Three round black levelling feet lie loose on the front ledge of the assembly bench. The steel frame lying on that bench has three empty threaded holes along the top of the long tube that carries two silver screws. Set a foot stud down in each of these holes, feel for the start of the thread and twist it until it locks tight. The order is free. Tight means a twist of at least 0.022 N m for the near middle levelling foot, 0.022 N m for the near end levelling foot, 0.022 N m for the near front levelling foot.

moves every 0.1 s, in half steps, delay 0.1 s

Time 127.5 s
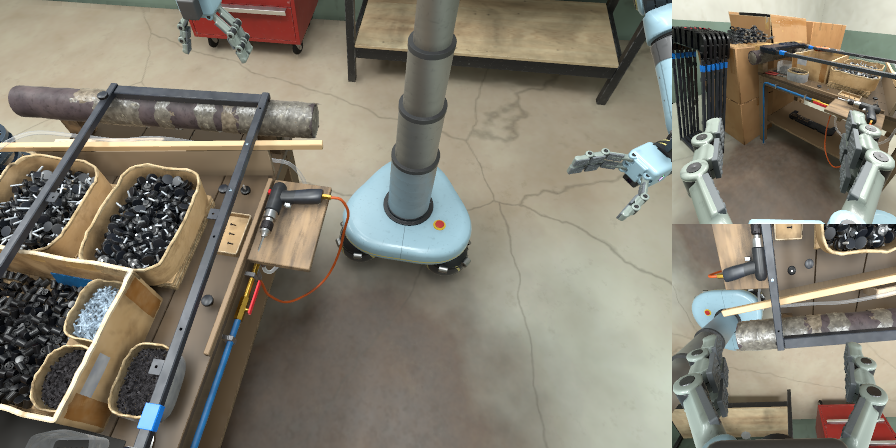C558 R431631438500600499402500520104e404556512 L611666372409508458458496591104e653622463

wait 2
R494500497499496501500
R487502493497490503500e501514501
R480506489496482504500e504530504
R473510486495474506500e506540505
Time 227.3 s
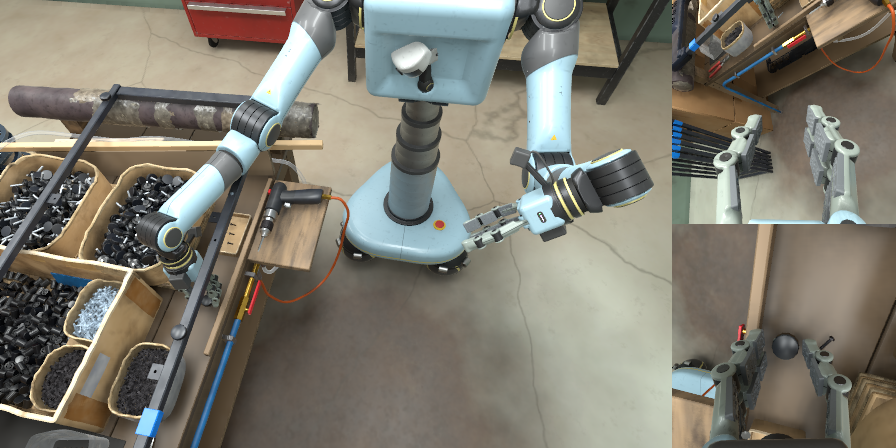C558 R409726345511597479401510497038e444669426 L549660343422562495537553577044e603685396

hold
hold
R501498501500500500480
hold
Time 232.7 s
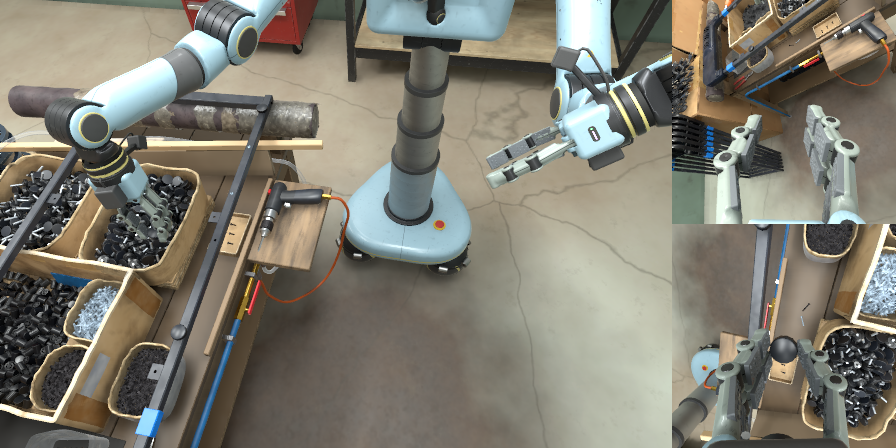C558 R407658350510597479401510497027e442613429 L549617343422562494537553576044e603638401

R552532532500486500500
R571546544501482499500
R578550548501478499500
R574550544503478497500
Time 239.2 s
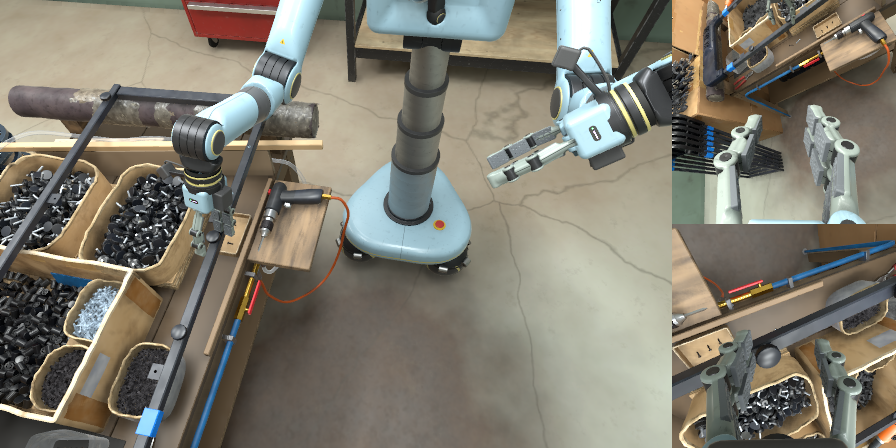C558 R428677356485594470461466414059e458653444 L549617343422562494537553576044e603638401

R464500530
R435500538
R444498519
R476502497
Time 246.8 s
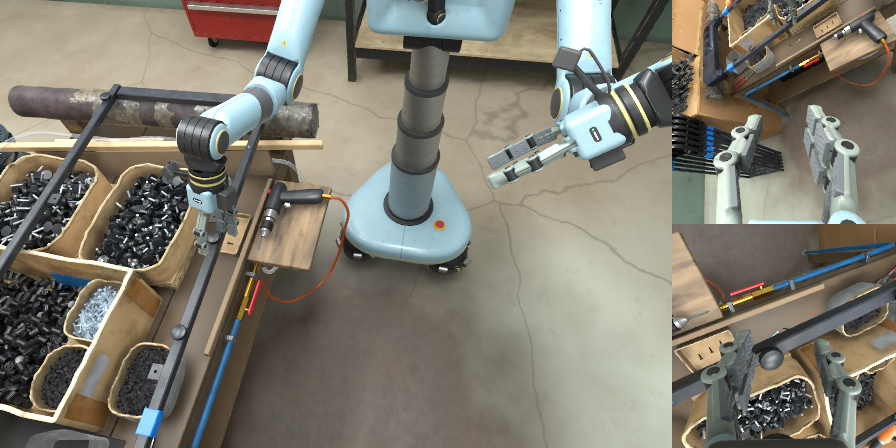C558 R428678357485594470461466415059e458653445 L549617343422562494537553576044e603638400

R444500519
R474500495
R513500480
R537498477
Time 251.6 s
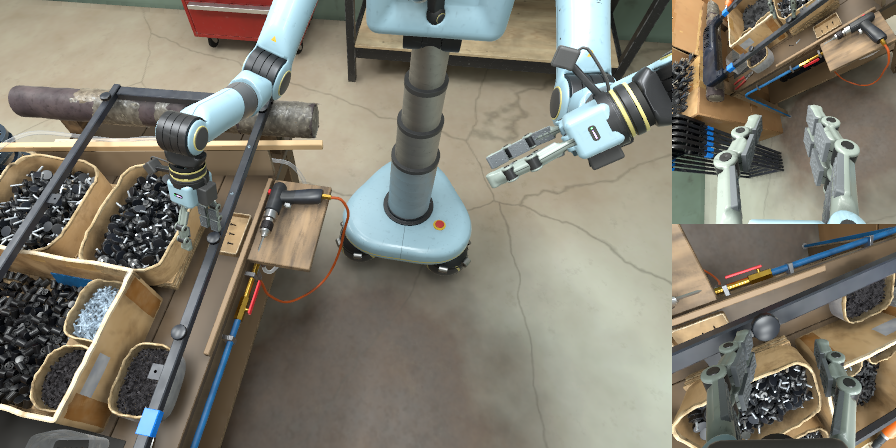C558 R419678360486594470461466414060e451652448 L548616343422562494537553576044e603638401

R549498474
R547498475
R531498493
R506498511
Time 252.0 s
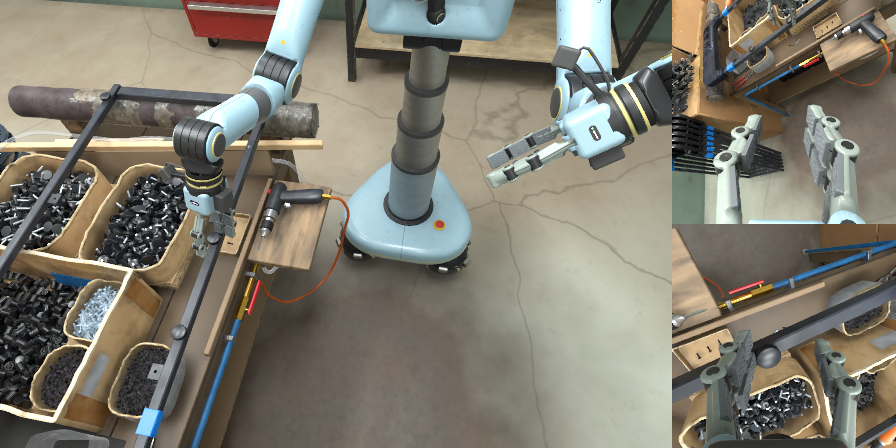C558 R428678355485594470461466414059e458653444 L549617343422562494537553576044e603638401

R466500531
R436500536
R444500519
R474500495
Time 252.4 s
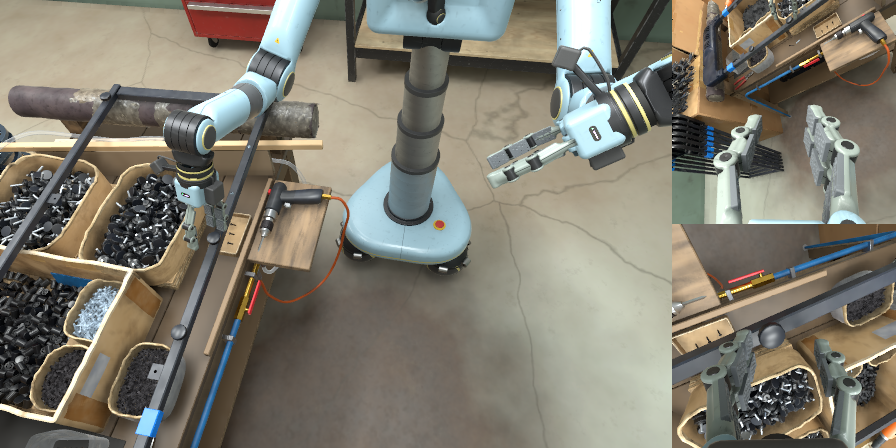C558 R420678361485594469460466415059e453654448 L549616343422562494537553576044e603638400

R513498480
R537498477
R549498474
R550498475
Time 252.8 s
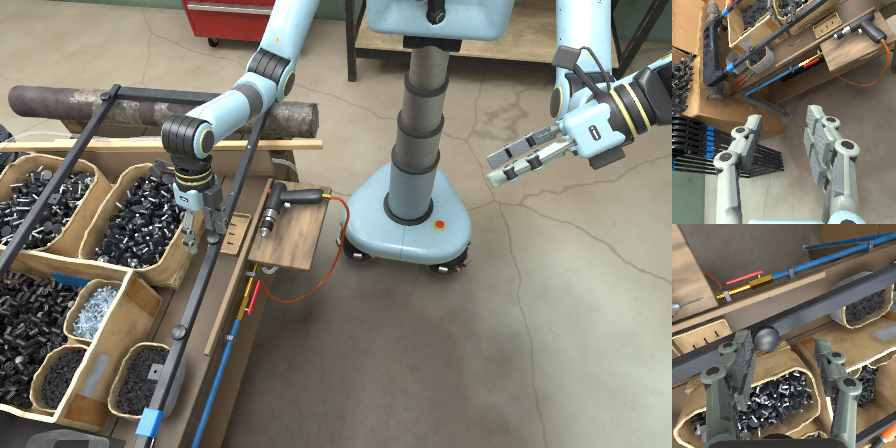C558 R423678357485594470461466414060e455652446 L549616343422562494537553576044e603638401

R538500491
R513500509
R467500530
R434498537
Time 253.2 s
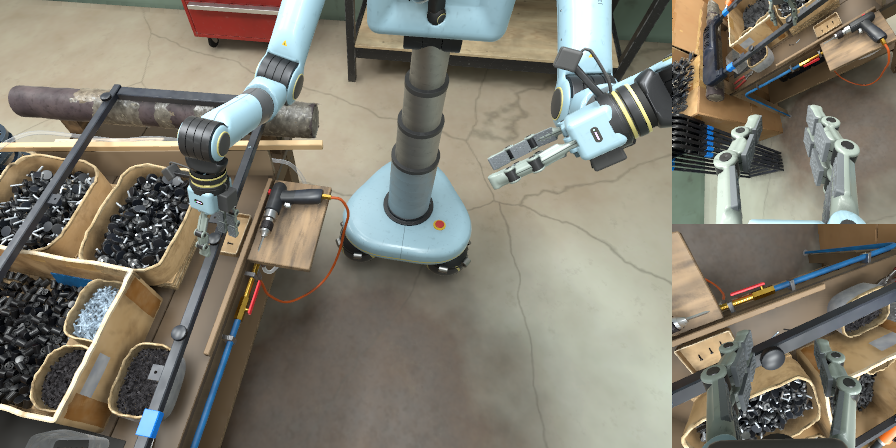C558 R428678357485594470461466414059e458654445 L549617343422562494537553576044e603638401

R443500518
R476500497
R515498481
R537498477
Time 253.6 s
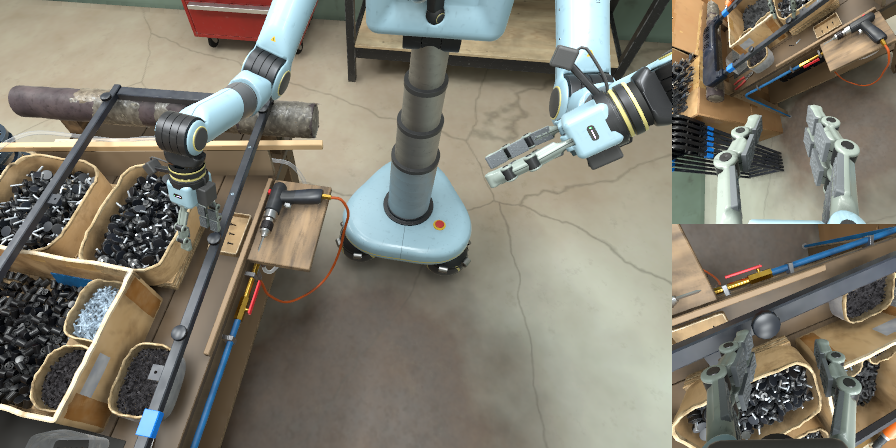C558 R419679359485594470461466414060e451652448 L549617343422562494537553576044e603638401

R550498475
R550500475
R535500492
R510500512
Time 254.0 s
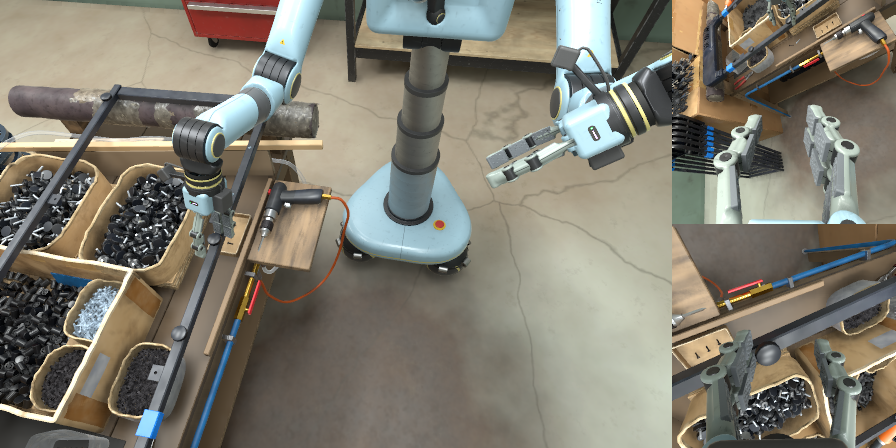C558 R428678355485594470461466414059e458653444 L549617343422562494537553576044e603638401

R466500531
R435498538
R449498526
R479500511
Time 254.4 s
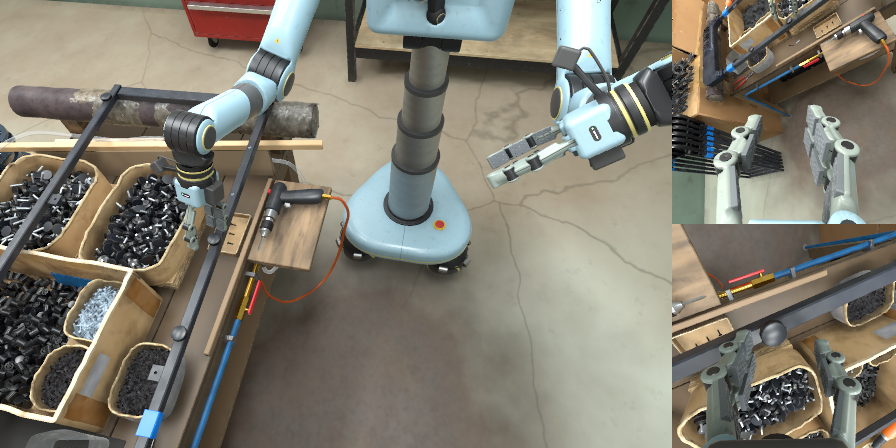C558 R420678361485594469460466415059e453654449 L549616343422562494537553576044e603638400

hold
hold
R511502497517504491492
R522506496535508483500
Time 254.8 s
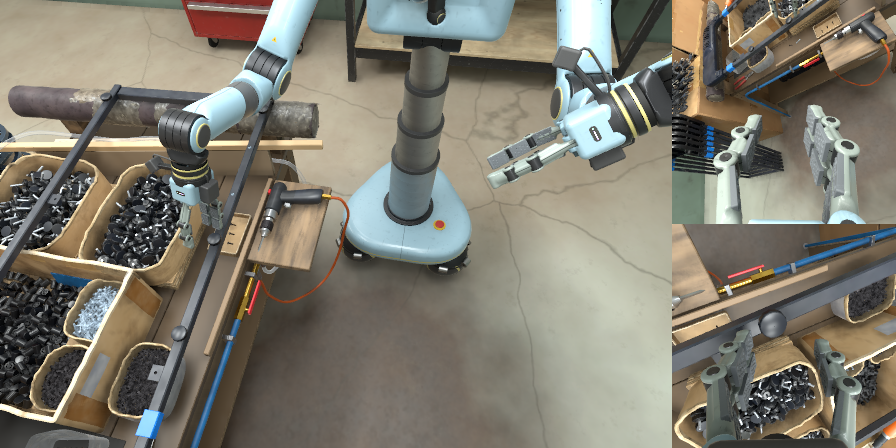C558 R420679361487595473459470414059e451652448 L549616343422562494537553576044e603638400

R531506493544508478500
R532506494542506479488
R521502498526504486500
R507502501510502495475
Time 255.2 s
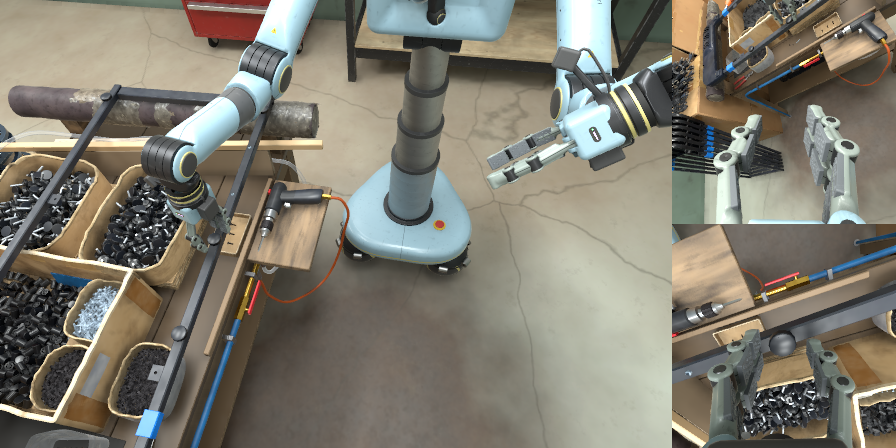C558 R425680360500600500453500412041e454637433 L549617343422562494537553576044e603638401

hold
hold
hold
hold
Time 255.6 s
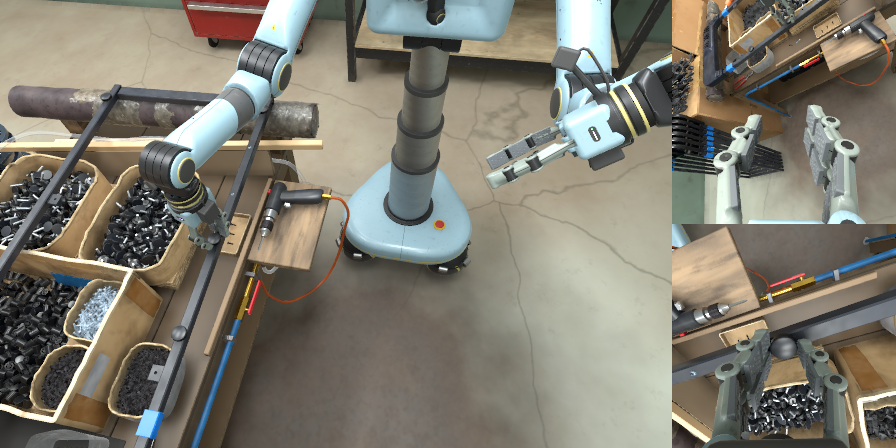C558 R425681360500600501453501412028e454637433 L549617343422562494537553576044e603638401

hold
R500500503500506500490
R500500503500534500500
R500500503501566501500
R503500503501586501500
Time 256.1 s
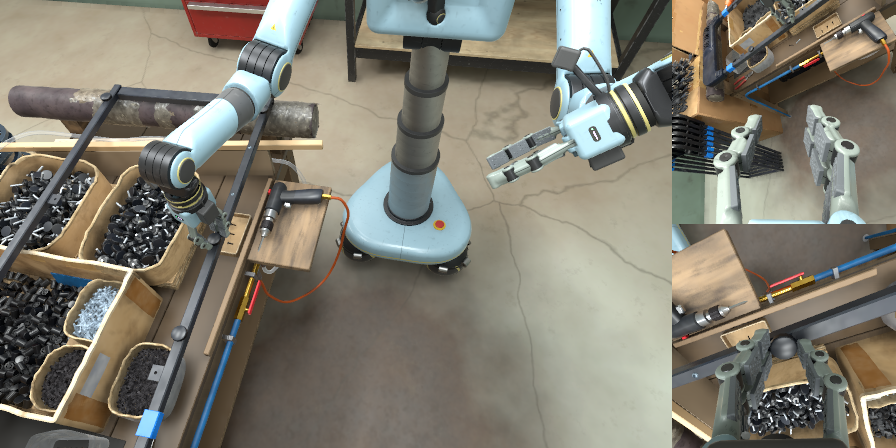C558 R425681360500600500445500416027e454637433 L549617343422562494537553576044e603638400

R501500501500594503500
R502500504501594501500
R502500504500592500500
R501500501500592500500
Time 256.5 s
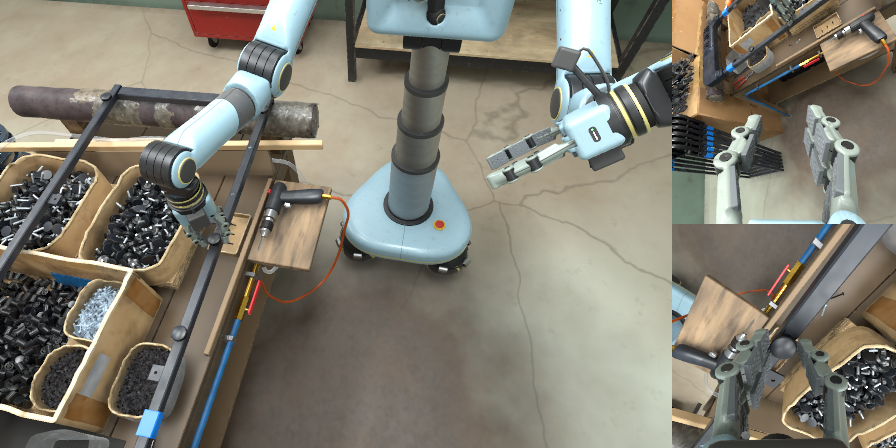C558 R425681360500600501405500469028e454637433 L548616343422562494537553576044e603638400

R501500499500592500500
R500500497499594501500
R500500500499590501500
R501500501500556500490
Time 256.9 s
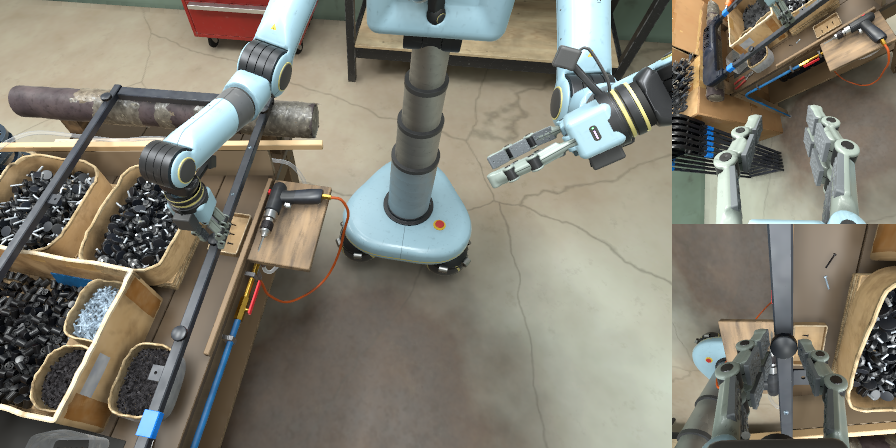C558 R425681360500600500405500531028e454638433 L549617343422562494537553576044e603638401

R501500501500524500490
R500498500500508500490
hold
hold
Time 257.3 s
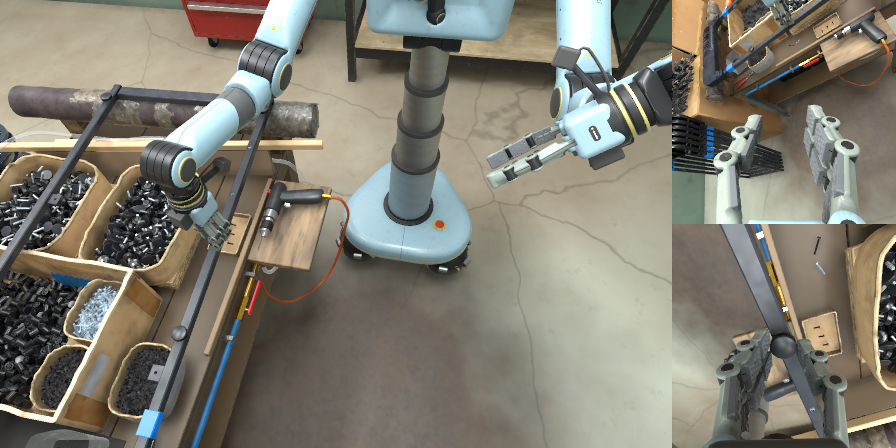C558 R425681360500600500411500546027e454637433 L549617343422562494537553576044e603638401

hold
R500498500500502500515
hold
hold
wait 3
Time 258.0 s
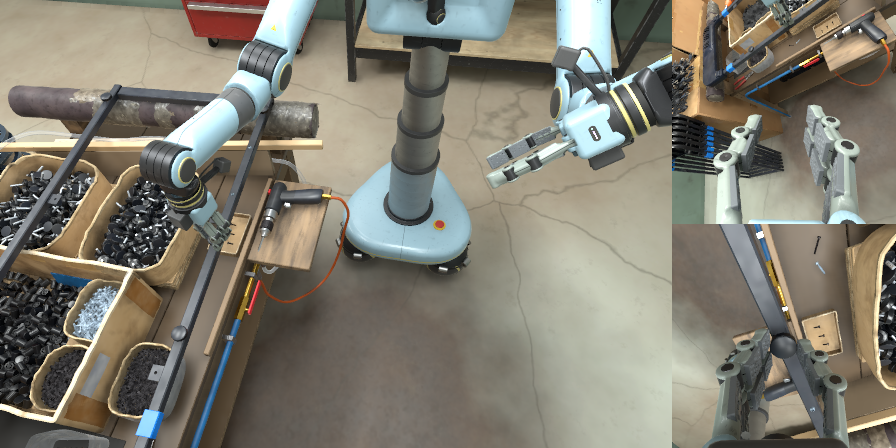C558 R425681360500600501411500546027e454637433 L549617343422562494537553576044e603638401

hold
hold
R500494500
R500486500
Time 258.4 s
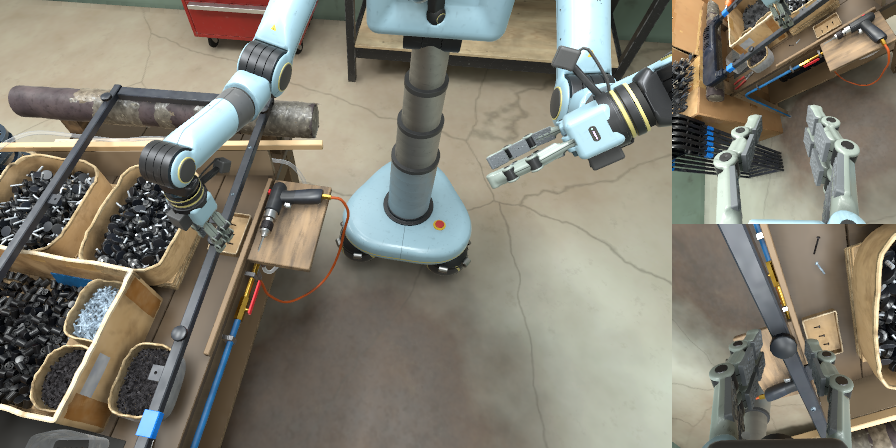C558 R425681360500600500412500547042e454637433 L549617343422562494537553576044e603638401

R501472501
R500458503
R500460503
R500478500
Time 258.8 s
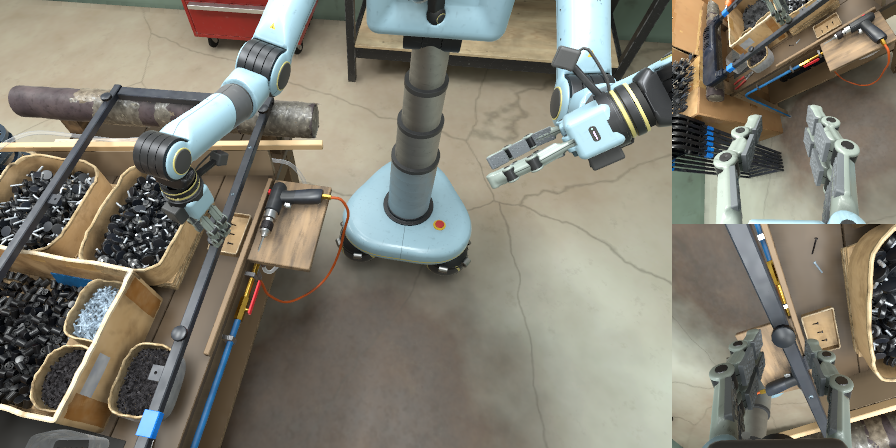C558 R425674360500600500412500547042e454636432 L549617343422562494537553576044e603638400

hold
hold
hold
R513482498487500505528
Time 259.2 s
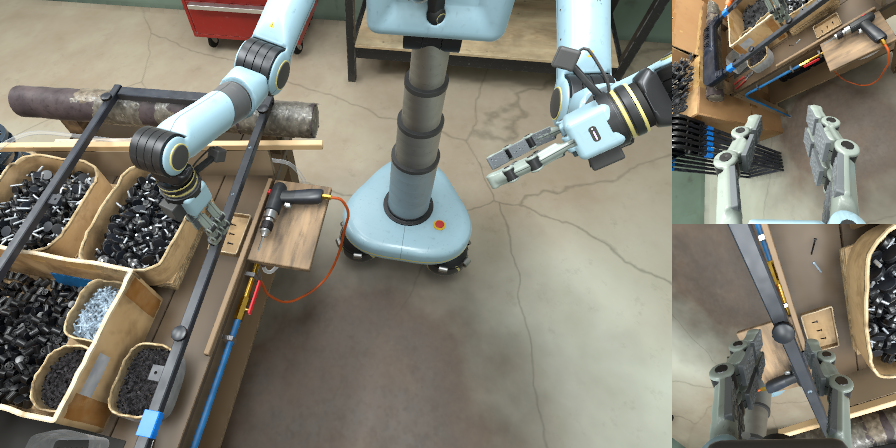C558 R425673360500600501412500547042e454635432 L549617343422562494537553576044e603638401

R525468496474500511500
R534460496468500514500
R534460496469500515500
R531460493471500514500
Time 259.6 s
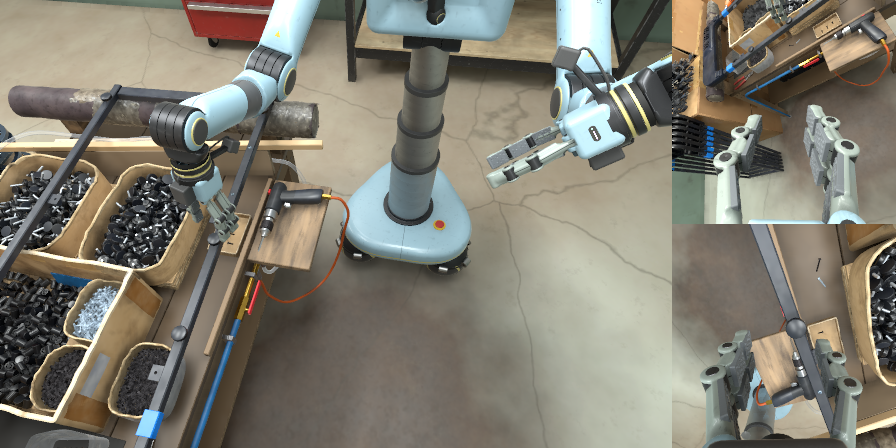C558 R430667359493598483412501547068e456643437 L549616343422562494537553576044e603638400

R531462493471500514500
R532460494469500513500
R534460496468500514500
R532460494469500515500
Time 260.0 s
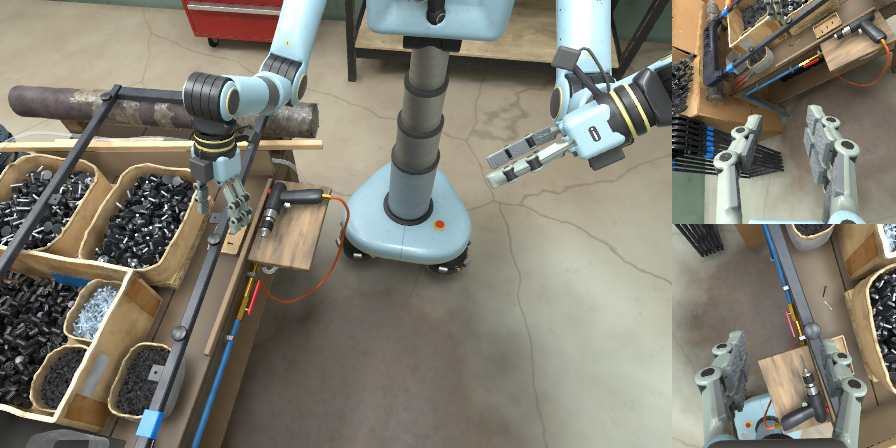C558 R437657358482590460412503547070e462654443 L549617343422562495537553576044e603638400

R531462493472500512500
R520476496482500508500
hold
R499500501
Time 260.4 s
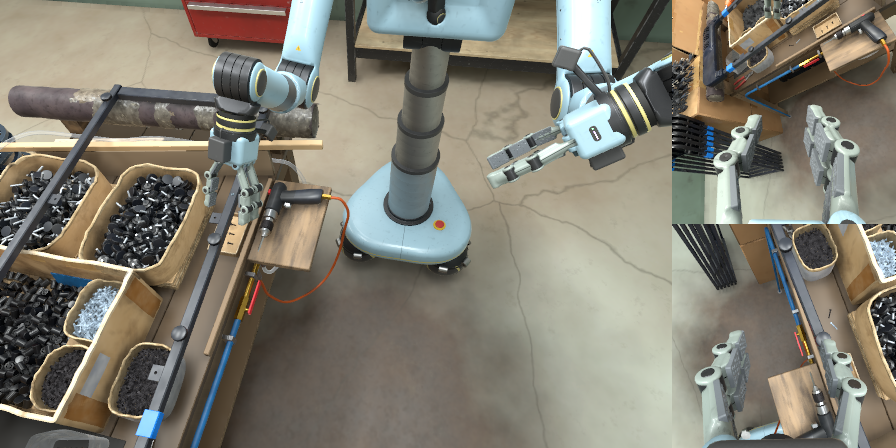C558 R442652357476582448411504546070e467658445 L549616343422562494537553576044e603638401

hold
hold
hold
hold
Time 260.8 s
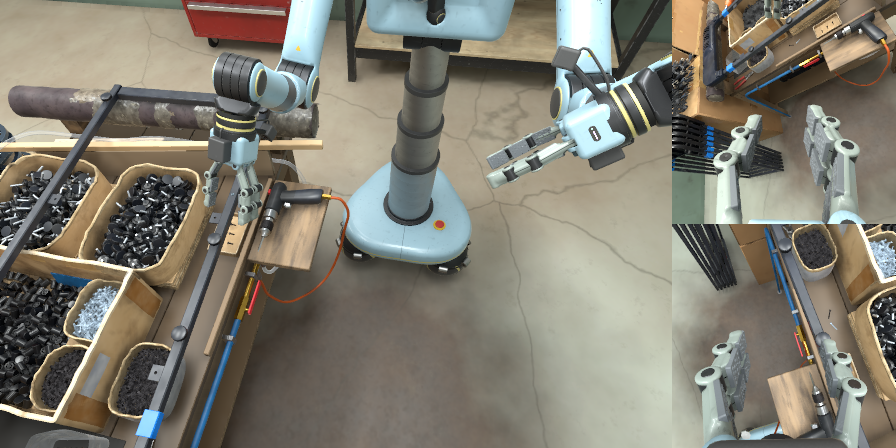C558 R442652357476582448411504546070e467658446 L549617343422562494537553576044e603638401

hold
hold
hold
hold
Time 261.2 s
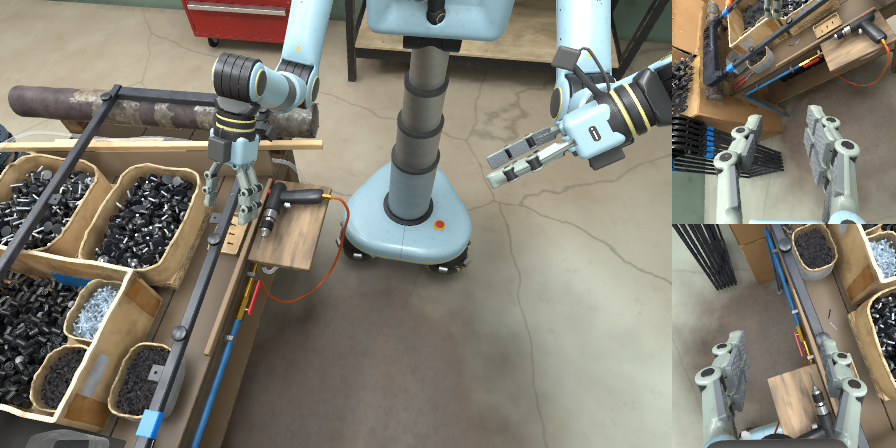C558 R442652357476582448411504546070e467658446 L549617343422562494537553576044e603638401

hold
hold
hold
hold
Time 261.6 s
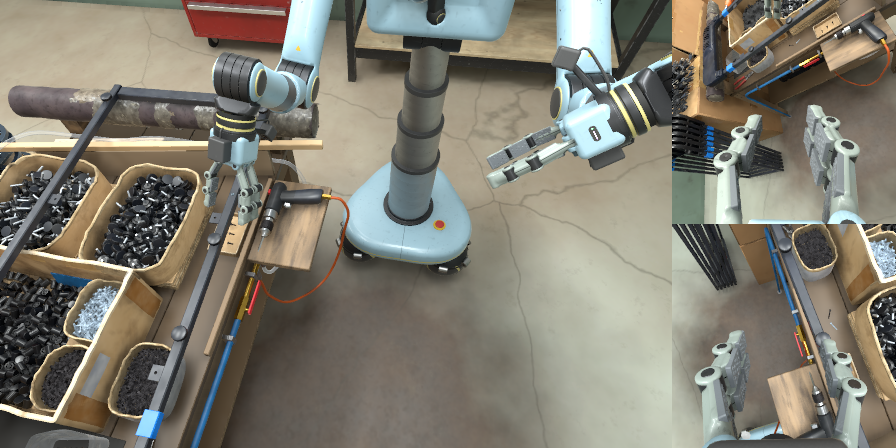C558 R442652357476582448411504546070e467658446 L549617343422562494537553576044e603638401

done
